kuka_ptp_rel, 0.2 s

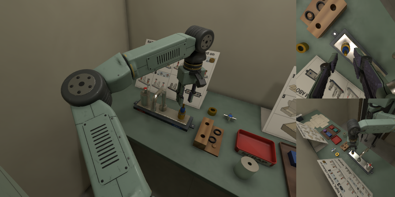R joints -68 107 77 97 71 100 103, 699 145 144, 0 0 -100, -71 71 0, 37. Torso joints 584. Base. Head 31 40. Camera 229 44 523, 66 40 -64, 52 -86 0

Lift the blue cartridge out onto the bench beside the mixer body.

PTP_REL {A1 -0.08, A2 -0.58, A3 0.55, A4 0.57, A5 0.58, A6 -0.58, A7 -0.19}
